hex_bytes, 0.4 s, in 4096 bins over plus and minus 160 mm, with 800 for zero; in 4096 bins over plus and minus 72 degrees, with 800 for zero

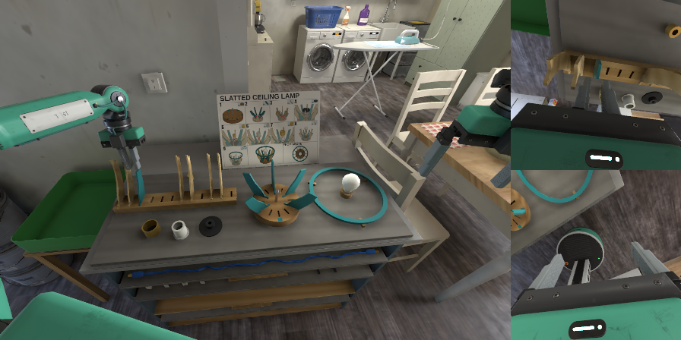R 379 266 279, 0 100 0, 97 0 -24, 110. L -397 448 512, 4 97 -26, 100 -1 9, 17. Base. Head 14 42. Camera 604, 0 67 74, 100 0 0

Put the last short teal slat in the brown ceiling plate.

8008008008008008000008727F19A58027FB803D7B800800800800800
